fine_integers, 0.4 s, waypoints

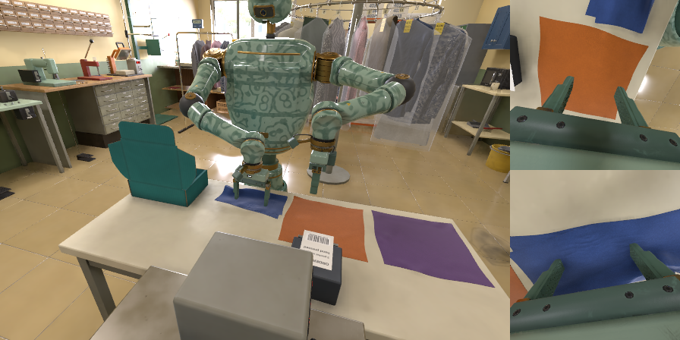R 432 31 834, 0 -1 -100, -10 -99 1, 104. L 466 246 952, 0 -1 -100, -100 7 0, 65. Base. Camera 1145 218 1328, -87 -21 -45, -25 97 2
43171,3143,83398,31277,-1575,56,10421,46603,24632,95204,21352,-22995,113,6510,0,0,0

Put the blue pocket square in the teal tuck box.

43352,3030,82899,31243,-1623,29,7505,46599,24633,95195,21350,-22994,115,6510,-5,-11,-2
